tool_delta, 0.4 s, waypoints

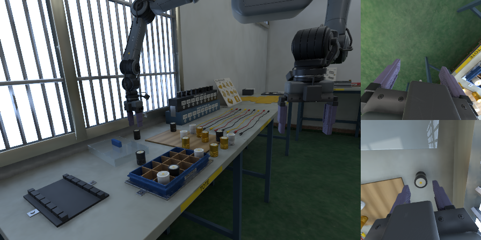R -249 249 1000, 1 100 -1, -81 1 58, 54. L 313 162 496, 0 100 0, -96 0 27, 94. Base. Camera 332, -1 24 97, 100 6 0

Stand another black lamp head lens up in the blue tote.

R499500521500500500500 L500500500 B500500500
